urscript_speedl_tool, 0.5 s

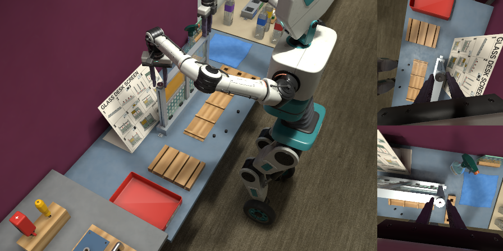R 88 1049 1519, 1 100 -1, 50 0 86, 39. L -139 1048 1119, 0 100 0, -99 0 11, 39. Base. Camera 2108, -1 77 64, 100 1 0

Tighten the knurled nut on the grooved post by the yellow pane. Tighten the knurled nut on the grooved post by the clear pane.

speedl(in_tool([-0.001, 0.000, 0.001, 0.00, 0.00, -0.01]), a=5) # right
rq_move(255) # right
speedl(in_tool([0.000, 0.001, 0.000, 0.00, 0.00, -0.01]), a=5) # left
rq_move(255) # left
set_base([0.000, 0.000, 0.000])
